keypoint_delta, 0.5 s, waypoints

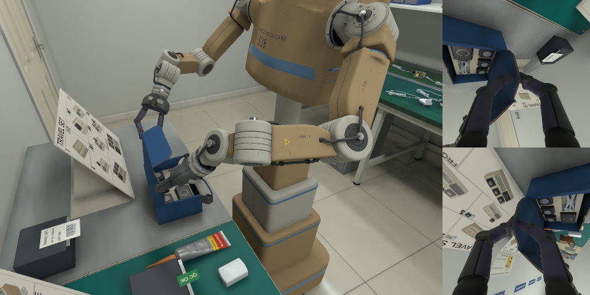R -265 466 759, -32 69 -65, 95 28 -17, 0, tips 0 -6 146, 0 8 146. L -157 465 499, -68 69 23, -55 -28 -79, 0, tips 0 6 146, 0 -8 146. Base. Camera 1480, -1 56 83, 100 1 0

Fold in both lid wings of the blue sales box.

R567511474436488551434486525t500517491i500476487 L529511565490487418470485435t500484491i500523487 B500500500
